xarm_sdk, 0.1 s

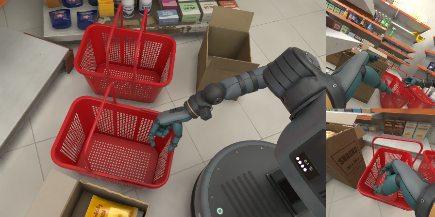R 253 -285 306, 37 45 -82, 77 -64 0, 25, tips 15 19 125, 15 74 126, 6 43 74, -10 40 66, -21 39 60. L 269 105 422, -4 -98 -18, -91 12 -40, 96, tips 15 12 123, 21 -106 124, 4 -106 125, -13 -107 122, -28 -104 102. Camera 500 -9 1107, -33 -41 -85, -89 44 12
right.set_servo_cartesian([253.4, -284.8, 306.4, 180.0, -35.4, 50.5])
right.set_gripper_position(221)
right.move_thumb(15.3, 18.9, 124.8)
right.move_index(15.1, 74.4, 125.5)
right.move_middle(6.4, 43.3, 74.1)
right.move_ring(-9.6, 39.9, 66.3)
right.move_little(-21.0, 38.9, 59.6)
left.set_servo_cartesian([269.0, 105.4, 422.4, -114.5, -63.6, -160.4])
left.set_gripper_position(850)
left.move_thumb(15.0, 12.0, 123.1)
left.move_index(21.1, -105.6, 124.2)
left.move_middle(4.0, -106.2, 125.3)
left.move_ring(-12.6, -106.9, 121.5)
left.move_little(-28.1, -104.4, 102.2)

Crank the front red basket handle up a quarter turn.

right.set_servo_cartesian([237.2, -259.3, 275.8, 180.3, -35.2, 51.1])
right.set_gripper_position(220)
right.move_thumb(15.4, 18.5, 124.8)
right.move_index(15.0, 73.8, 125.5)
right.move_middle(6.4, 43.4, 74.2)
right.move_ring(-9.7, 39.8, 66.4)
right.move_little(-20.8, 38.9, 59.5)
left.set_servo_cartesian([269.1, 105.2, 422.5, -114.4, -63.6, -160.4])
